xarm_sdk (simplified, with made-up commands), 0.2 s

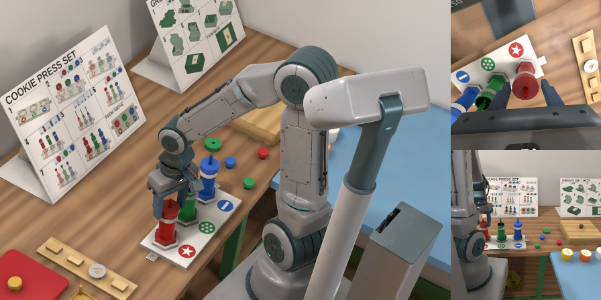R 368 38 127, 0 0 -100, 20 98 0, 56. Base. Camera -344 1019 1367, 39 -65 -65, -78 -61 13
arm.set_servo_cartesian([367.7, 37.9, 126.6, 179.8, 0.1, 168.4])
arm.set_gripper_position(435)
base.move(0.0, 0.0, 0.0)

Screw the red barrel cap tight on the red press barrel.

arm.set_servo_cartesian([368.3, 37.1, 124.5, 179.8, 0.1, 168.5])
arm.set_gripper_position(421)
